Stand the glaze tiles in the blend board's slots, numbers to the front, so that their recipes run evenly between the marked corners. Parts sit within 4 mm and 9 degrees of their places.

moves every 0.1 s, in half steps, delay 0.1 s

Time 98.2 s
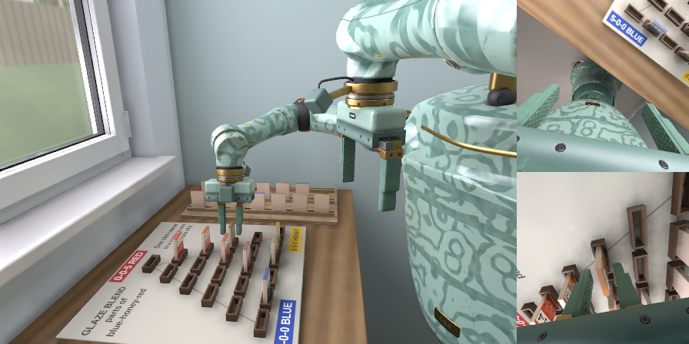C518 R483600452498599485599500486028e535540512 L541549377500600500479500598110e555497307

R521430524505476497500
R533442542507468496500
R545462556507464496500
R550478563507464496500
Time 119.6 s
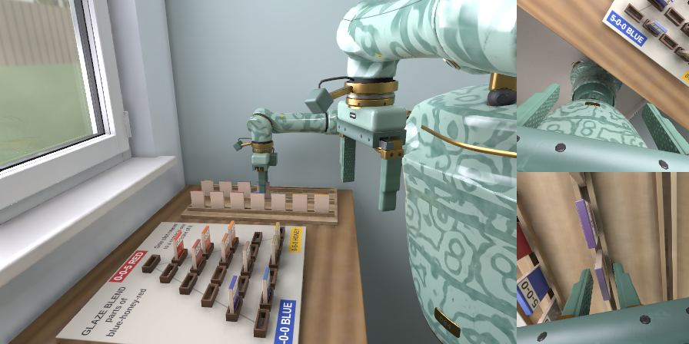C518 R504605528500600500519500598028e576551526 L541549377500600500479500598110e555497307

hold
hold
R500498500500500500472
hold
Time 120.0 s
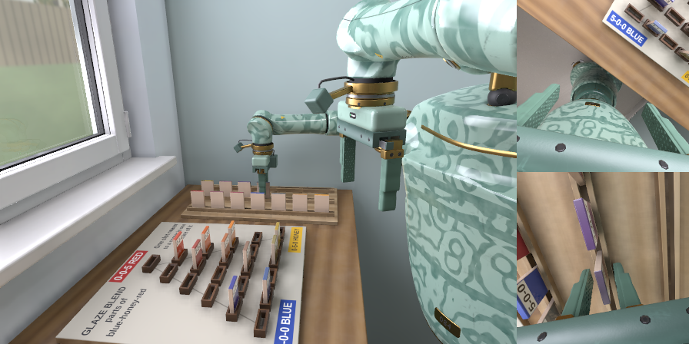C518 R504606528500600500519500598028e576551526 L541549377500600500479500598110e555497307

hold
hold
R500496500
R500484500
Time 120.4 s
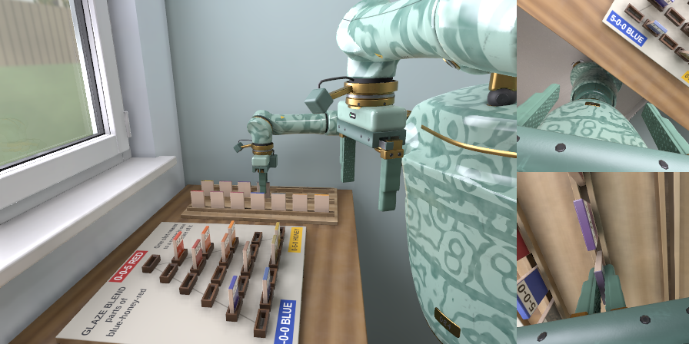C518 R504606528500600500519500598007e576551526 L541549377500600500479500598110e555497307

R502468500500502500500
R502444498500508500500
R500426492500516500500
R497420468500524500500e488490501
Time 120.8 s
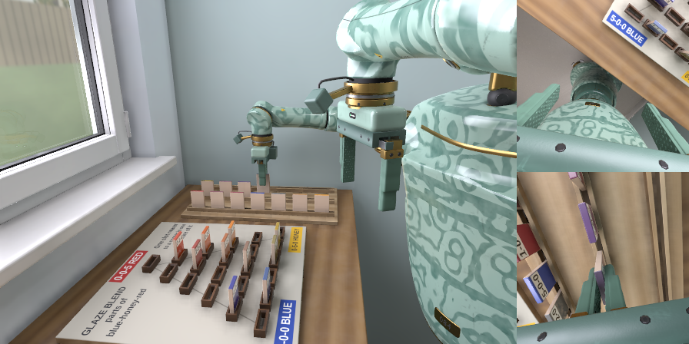C518 R503597528500600500523500597007e576549526 L541549377500600500479500598110e555497307

R496426442500530498500e477494499
R492448416500534498500
R488474398500534500500
R487490392500532500500
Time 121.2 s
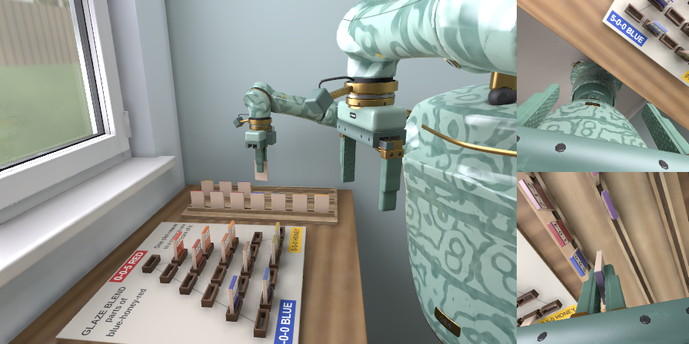C518 R502584513500600501545499589007e572547526 L541549377500600500479500598110e555497307

R489498390498532498500
R488500388498532500500
R487500390498532500500
R489500390498534500500
